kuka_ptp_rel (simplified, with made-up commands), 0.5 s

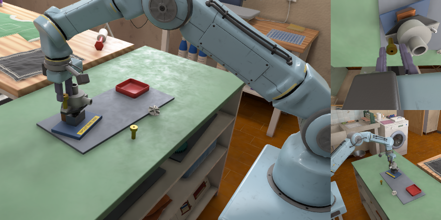R joints -18 56 -12 64 -9 72 -24, 702 147 138, 0 0 -100, 18 -98 0, 28. Torso joints 479. Base. Camera 72 658 586, 43 -74 -52, -84 -54 9

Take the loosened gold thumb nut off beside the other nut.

PTP_REL {A1 -5.62, A2 3.92, A3 -15.62, A4 -3.90, A5 12.56, A6 5.58, A7 49.16}
